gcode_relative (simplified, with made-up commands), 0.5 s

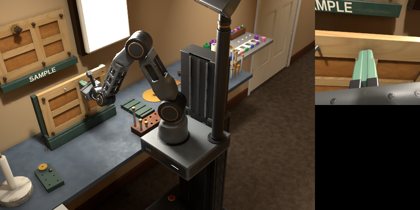R 224 -465 1113, 1 -100 1, -97 0 26, 0. Base. Camera 960 883 1964, -56 -61 -56, -71 70 -5

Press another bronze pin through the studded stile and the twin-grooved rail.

G91 G1 X0.2 Y-19.1 Z0.3 A0.0 B0.0 C0.0 S0.5
M100 (base) 0.0 0.0 0.1
